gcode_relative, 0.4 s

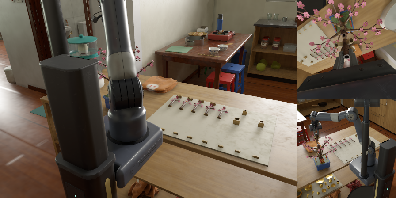R 462 345 1181, 26 -4 -96, 18 98 1, 19. Base. Camera -543 -474 1449, 76 48 -44, 52 -85 -3

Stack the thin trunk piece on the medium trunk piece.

G91 G1 X-4.0 Y0.8 Z-17.1 A-0.3 B0.7 C0.0 S0.5
